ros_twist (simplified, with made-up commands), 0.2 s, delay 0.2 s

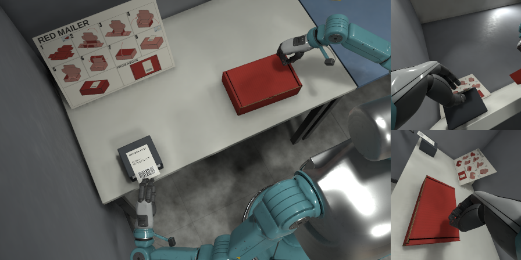R 513 -76 927, 0 0 -100, 56 83 0, 0, tips 14 42 123, 22 52 126, 4 51 125. L 323 517 858, 79 -49 -35, -41 0 -91, 24, tips 15 -27 124, 21 -66 125, 4 -66 125. Base. Camera 22 500 2122, 31 -14 -94, -42 -91 0

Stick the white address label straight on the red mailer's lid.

right_twist: {linear: {x: 0.000, y: 0.000, z: 0.000}, angular: {x: 0.00, y: 0.00, z: 0.00}}
right_gripper: {position: 0.000}
right_thumb: {thumb_x: 0.000, thumb_y: 0.000, thumb_z: 0.000}
right_index: {index_x: 0.000, index_y: 0.000, index_z: 0.000}
right_middle: {middle_x: 0.000, middle_y: 0.000, middle_z: 0.000}
left_twist: {linear: {x: 0.046, y: 0.002, z: 0.000}, angular: {x: 0.00, y: 0.00, z: 0.00}}
left_gripper: {position: 0.018}
left_thumb: {thumb_x: 0.000, thumb_y: -0.023, thumb_z: 0.000}
left_index: {index_x: 0.000, index_y: 0.025, index_z: 0.000}
left_middle: {middle_x: 0.000, middle_y: 0.025, middle_z: 0.000}
cmd_vel: {linear: {x: 0.000, y: 0.000}, angular: {z: 0.00}}
